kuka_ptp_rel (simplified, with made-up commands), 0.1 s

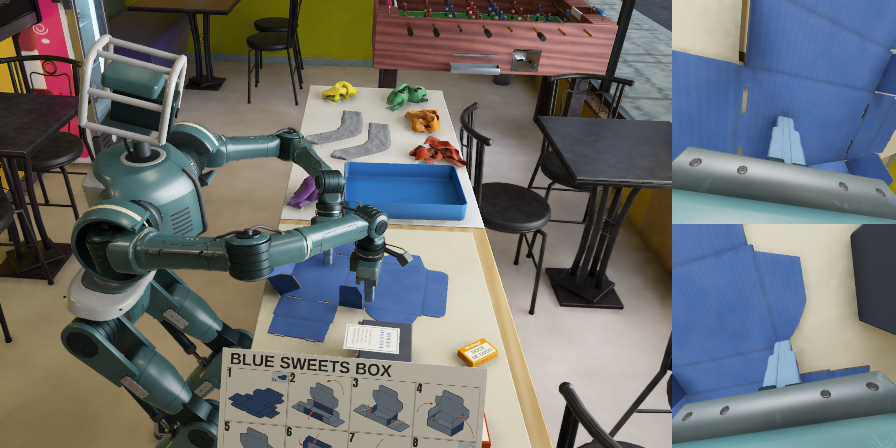R joints 100 12 -105 62 -77 82 -128, 574 -63 60, 4 0 -100, -6 -100 0, 0. L joints 76 45 -78 108 89 -76 56, 448 109 27, 5 -36 -93, -9 -93 35, 0. Torso joints 272. Base. Camera 626 -1171 964, -10 84 -54, 99 14 3

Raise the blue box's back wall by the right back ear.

R: GRIP(0.3)
L: GRIP(0.5)
